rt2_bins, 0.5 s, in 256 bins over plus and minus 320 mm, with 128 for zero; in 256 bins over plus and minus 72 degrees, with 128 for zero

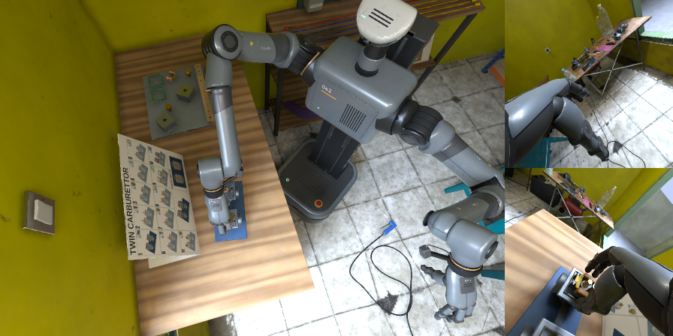R 631 -83 111, 0 1 -100, 68 73 1, 55, tips 17 11 124, 27 82 125, 6 82 124, -13 40 66. L 423 509 239, 1 0 -100, -64 -77 0, 96, tips 17 13 122, 29 -106 123, 6 -107 125, -18 -107 121. Base. Camera 710 148 1064, -27 -28 -92, -65 75 -3

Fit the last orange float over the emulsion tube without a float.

0 128 128 143 127 128 128 110 128 128 128 128 128 128 128 128 128 128 128 128 128 128 128 128 128 128 0 128 128 128 128 128 128 128 128 128 128 128 128 128 128 128
